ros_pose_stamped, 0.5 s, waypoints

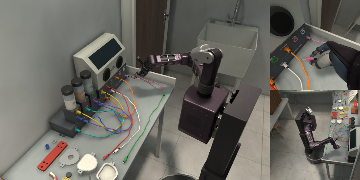R 583 -222 138, 41 51 -76, 38 -85 -36, 1, tips 13 29 104, 21 49 106, 5 38 52, -9 36 47, -18 35 42. Base. Camera -154 791 1012, 46 -63 -62, -81 -59 0
pose: {position: {x: 0.5827, y: -0.2221, z: 0.1377}, orientation: {x: -0.926, y: -0.142, z: -0.258, w: 0.236}}
gripper: {position: 0.0013}
thumb: {thumb_x: 0.0131, thumb_y: 0.0293, thumb_z: 0.1041}
index: {index_x: 0.0207, index_y: 0.0485, index_z: 0.1061}
middle: {middle_x: 0.0054, middle_y: 0.0380, middle_z: 0.0525}
ring: {ring_x: -0.0086, ring_y: 0.0356, ring_z: 0.0467}
little: {little_x: -0.0183, little_y: 0.0353, little_z: 0.0422}
base: {forward: 0.0000, left: 0.0000, turn_left: 0.000}

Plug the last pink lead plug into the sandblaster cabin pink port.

pose: {position: {x: 0.6564, y: -0.2473, z: 0.1153}, orientation: {x: -0.918, y: -0.007, z: -0.262, w: 0.298}}
gripper: {position: 0.0000}
thumb: {thumb_x: 0.0195, thumb_y: 0.0574, thumb_z: 0.0905}
index: {index_x: 0.0194, index_y: 0.0206, index_z: 0.0901}
middle: {middle_x: 0.0054, middle_y: 0.0375, middle_z: 0.0531}
ring: {ring_x: -0.0087, ring_y: 0.0362, ring_z: 0.0465}
little: {little_x: -0.0180, little_y: 0.0353, little_z: 0.0422}
base: {forward: 0.0000, left: -0.0001, turn_left: 0.000}
